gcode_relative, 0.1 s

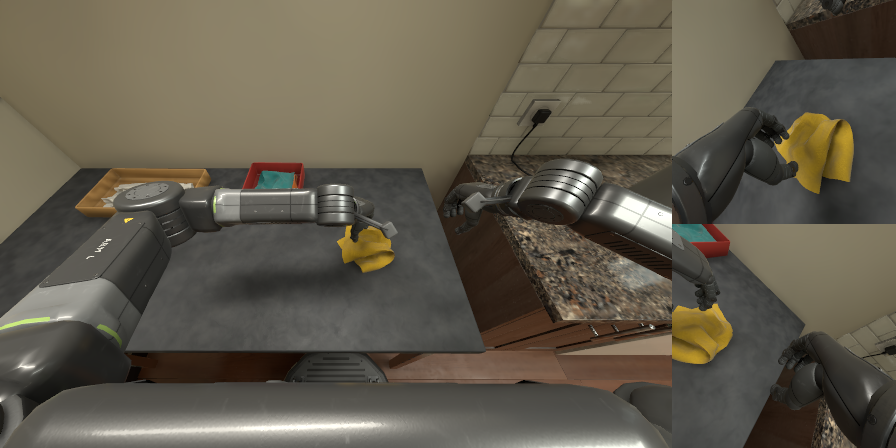R 394 -283 173, 0 0 -100, 99 14 0, 34, tips 15 22 124, 21 71 125, 4 71 125, -12 71 121, -27 74 109. L 420 -66 95, 0 0 -100, -87 50 0, 38, tips 15 -21 125, 21 -73 126, 4 -73 125, -13 -73 121, -27 -75 109. Base. Head 0 53. Camera 68 -2 593, 60 0 -80, 0 -100 0

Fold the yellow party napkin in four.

T2 G91 G1 X-1.3 Y2.3 Z-0.9 A0.0 B0.0 C2.8 S37.3
